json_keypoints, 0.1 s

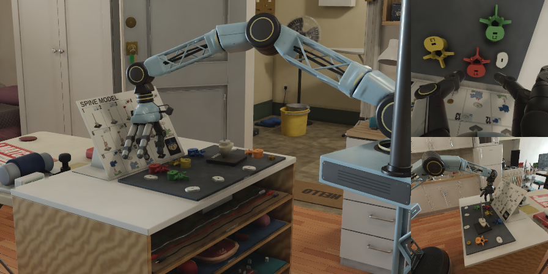R 825 350 88, -16 -4 -99, -39 92 3, 63, tips 0 -44 176, 30 124 158, 0 42 178, -30 125 157. Base. Camera -864 1511 638, 75 -62 -24, -64 -77 0
{"arm": {"points": [844.4, 354.8, 205.9, 840.7, 311.7, 86.5, 808.6, 388.1, 88.7], "thumb": [0.0, -44.2, 176.1], "index": [30.3, 124.0, 157.7], "middle": [0.0, 42.0, 177.7], "ring": [-30.3, 124.8, 156.9]}, "base": [0.0, 0.0, 0.000]}

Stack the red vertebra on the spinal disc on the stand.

{"arm": {"points": [847.3, 348.5, 180.6, 843.1, 303.8, 61.2, 811.8, 384.2, 63.5], "thumb": [0.0, -45.8, 176.1], "index": [30.3, 125.5, 157.0], "middle": [0.0, 43.8, 177.8], "ring": [-30.3, 125.0, 157.3]}, "base": [-0.1, 0.0, 0.000]}
